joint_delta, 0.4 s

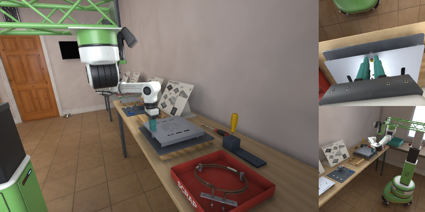R joints -93 75 104 137 -69 -92 -46, 557 102 102, 0 0 -100, -2 100 0, 16. Torso joints 455. Base. Camera 291 -669 479, 36 89 -29, 92 -39 -5

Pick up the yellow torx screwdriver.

R624530394470408458424500 T499 B500500500
